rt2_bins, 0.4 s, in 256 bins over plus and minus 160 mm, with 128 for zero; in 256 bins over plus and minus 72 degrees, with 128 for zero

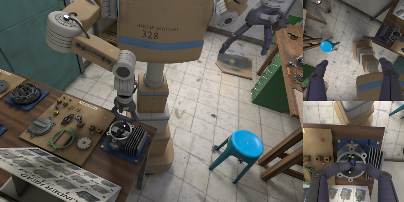R 362 -171 118, 0 0 -100, 44 90 0, 9, tips 0 -14 130, 0 11 131. L 345 221 485, 0 0 -100, 0 -100 0, 126, tips 0 75 146, 0 -74 147. Base. Camera 841 -165 790, -66 14 -74, 9 99 10

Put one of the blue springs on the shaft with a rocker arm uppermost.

0 127 127 128 128 128 128 255 128 128 128 128 128 128 128 128 128 128 128 128 0 128 128 128 128 128 128 128 128 128
